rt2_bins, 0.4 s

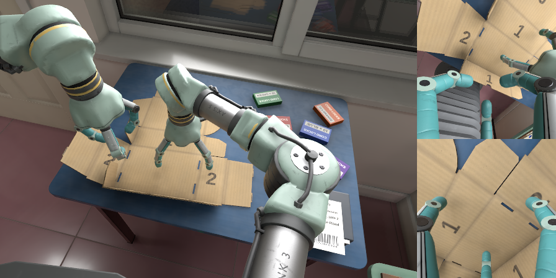R 566 -127 31, 1 -1 -100, -100 -5 -1, 140, tips 0 -78 147, 67 39 146, -68 39 147. L 489 -1 170, 0 -10 -99, 86 -51 5, 47, tips 0 31 133, 28 -16 134, -28 -16 133. Base. Camera 194 -214 620, 58 4 -81, 10 -99 2

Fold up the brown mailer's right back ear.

0 138 109 129 140 123 149 68 128 137 128 116 121 128 140 121 128 133 120 106 145 128 206 55 128 153 137 150 116 136 106 115 136 128 128 128
